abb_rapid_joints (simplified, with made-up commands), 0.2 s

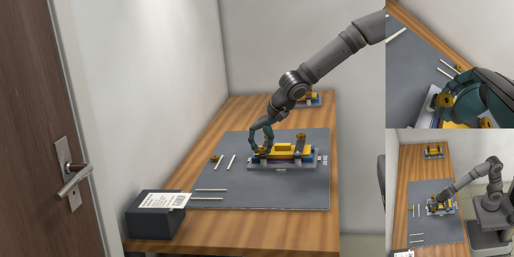R joints 5 6 16 117 -37 29 57, 497 44 835, -1 2 -100, 95 -30 -2, 22, tips 12 23 104, 21 57 106, 5 57 105. Torso joints 389. Base. Camera 285 1287 1338, 30 -90 -31, -95 -27 -14
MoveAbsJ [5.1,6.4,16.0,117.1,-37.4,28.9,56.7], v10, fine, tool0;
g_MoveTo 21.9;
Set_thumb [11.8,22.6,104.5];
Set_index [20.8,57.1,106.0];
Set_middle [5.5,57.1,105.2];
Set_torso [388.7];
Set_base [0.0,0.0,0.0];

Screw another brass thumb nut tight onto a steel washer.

MoveAbsJ [-6.7,14.4,12.4,107.0,-47.8,54.2,95.6], v300, fine, tool0;
g_MoveTo 6.8;
Set_thumb [14.5,37.1,100.7];
Set_index [19.2,47.5,103.7];
Set_middle [5.2,50.7,103.2];
Set_base [-0.1,-0.1,0.0];
